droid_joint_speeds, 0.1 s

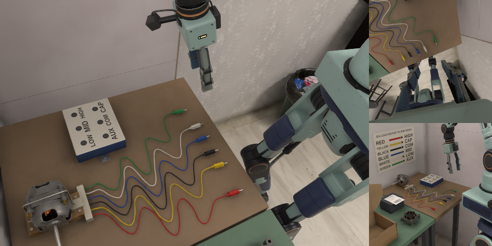R joints 19 28 7 106 -10 59 -11, 422 -123 210, -24 -3 -97, 7 -100 2, 69. Torso joints 407. Base. Camera 641 377 705, -22 -57 -79, -96 25 10

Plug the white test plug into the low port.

[-0.30, 0.83, -0.06, -0.61, -0.20, 0.51, 0.12, 0.78, 0.000, 0.000, 0.000, 0.00]
